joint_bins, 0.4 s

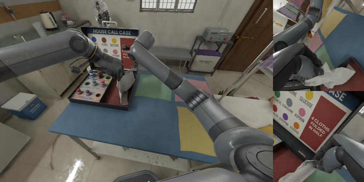R joints 53 32 -32 92 31 -88 56, 703 -123 164, 5 14 -99, 98 -19 2, 0, tips 16 37 124, 24 48 124, 6 47 125, -14 43 56. L joints 84 62 -65 112 113 -55 -47, 539 -2 207, 31 -11 -94, 27 96 -2, 0, tips 17 -41 124, 24 -53 125, 6 -51 126, -14 -43 56. Torso joints 565. Base. Head -11 46. Camera 130 -16 521, 68 -14 -72, -20 -98 0

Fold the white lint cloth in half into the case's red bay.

141 131 136 127 137 115 123 0 128 128 128 128 128 128 128 128 128 128 128 128 141 126 131 123 137 121 133 0 128 128 128 128 128 128 128 128 128 128 128 128 128 128 128 128 128 128
